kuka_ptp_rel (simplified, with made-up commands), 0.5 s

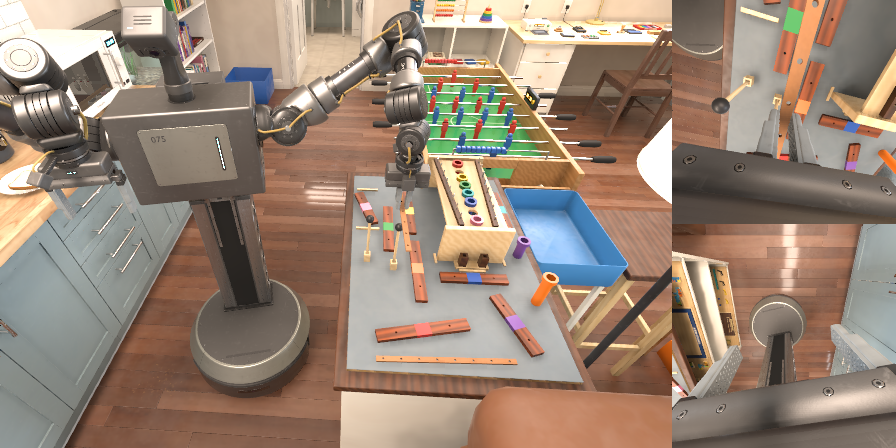R joints 139 25 -94 126 -75 46 -165, 358 -146 381, 0 0 -100, 0 -100 0, 110. L joints 18 123 -27 129 -65 21 109, 265 552 225, 1 -1 -100, 21 98 -1, 13. Torso joints 747. Base. Camera 1014 237 866, -73 12 -67, 17 99 0

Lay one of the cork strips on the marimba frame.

R: PTP_REL {A1 -0.01, A2 0.05, A3 -0.02, A4 0.00, A5 -0.01, A6 -0.01, A7 -0.05}
L: PTP_REL {A1 10.58, A2 4.65, A3 -23.00, A4 -14.49, A5 2.37, A6 3.17, A7 -24.25}
L: GRIP(7.9)
